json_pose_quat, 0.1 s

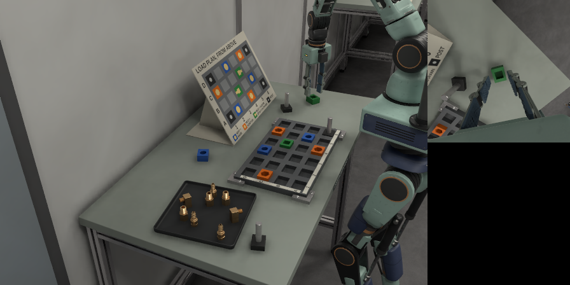R 437 -128 59, -1 0 -100, -34 -94 0, 48. Base. Camera -430 1372 871, 59 -62 -53, -74 -67 -4
{"arm": {"position": [0.437, -0.128, 0.059], "rotation": [0.001, 0.985, -0.173, -0.005], "gripper": 0.048}, "base": [0.000, 0.000, 0.000]}

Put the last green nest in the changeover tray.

{"arm": {"position": [0.437, -0.128, 0.058], "rotation": [0.002, 0.985, -0.174, -0.004]}}
